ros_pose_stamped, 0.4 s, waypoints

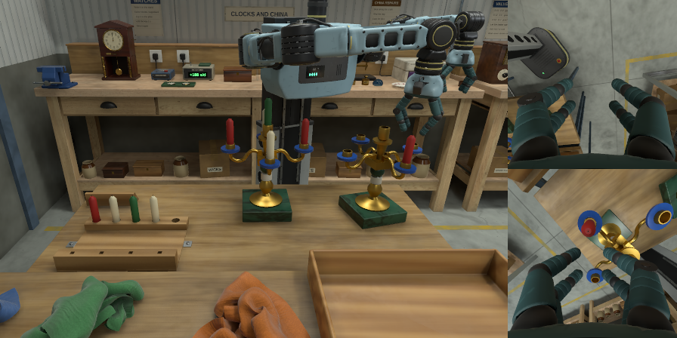R 496 12 298, -2 0 -100, -87 -50 2, 30, tips 18 -23 131, 19 23 131, -19 22 131, -19 -23 131. L 262 472 311, 0 0 -100, 57 82 0, 52, tips 19 34 131, 19 -34 131, -19 -34 131, -19 34 131. Base. Camera 1092 -750 574, -81 41 -42, 45 89 1
right_pose: {position: {x: 0.4964, y: 0.0119, z: 0.2980}, orientation: {x: 0.865, y: -0.501, z: -0.012, w: 0.004}}
right_gripper: {position: 0.0298}
right_thumb: {thumb_x: 0.0185, thumb_y: -0.0233, thumb_z: 0.1309}
right_index: {index_x: 0.0186, index_y: 0.0227, index_z: 0.1309}
right_middle: {middle_x: -0.0186, middle_y: 0.0221, middle_z: 0.1306}
right_ring: {ring_x: -0.0186, ring_y: -0.0227, ring_z: 0.1309}
left_pose: {position: {x: 0.2616, y: 0.4722, z: 0.3111}, orientation: {x: -0.300, y: -0.954, z: 0.001, w: 0.001}}
left_gripper: {position: 0.0523}
left_thumb: {thumb_x: 0.0188, thumb_y: 0.0340, thumb_z: 0.1307}
left_index: {index_x: 0.0186, index_y: -0.0345, index_z: 0.1307}
left_middle: {middle_x: -0.0186, middle_y: -0.0337, middle_z: 0.1307}
left_ring: {ring_x: -0.0186, ring_y: 0.0340, ring_z: 0.1308}
base: {forward: 0.0000, left: 0.0000, turn_left: 0.000}

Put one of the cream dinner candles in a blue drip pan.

right_pose: {position: {x: 0.4839, y: -0.0515, z: 0.3196}, orientation: {x: 0.865, y: -0.501, z: -0.013, w: 0.005}}
right_gripper: {position: 0.0317}
right_thumb: {thumb_x: 0.0185, thumb_y: -0.0243, thumb_z: 0.1309}
right_index: {index_x: 0.0186, index_y: 0.0230, index_z: 0.1310}
right_middle: {middle_x: -0.0186, middle_y: 0.0242, middle_z: 0.1306}
right_ring: {ring_x: -0.0186, ring_y: -0.0231, ring_z: 0.1310}
left_pose: {position: {x: 0.2616, y: 0.4719, z: 0.3112}, orientation: {x: -0.300, y: -0.954, z: 0.000, w: 0.001}}
left_gripper: {position: 0.0521}
left_thumb: {thumb_x: 0.0188, thumb_y: 0.0342, thumb_z: 0.1307}
left_index: {index_x: 0.0186, index_y: -0.0341, index_z: 0.1307}
left_middle: {middle_x: -0.0186, middle_y: -0.0342, middle_z: 0.1307}
left_ring: {ring_x: -0.0186, ring_y: 0.0347, ring_z: 0.1308}
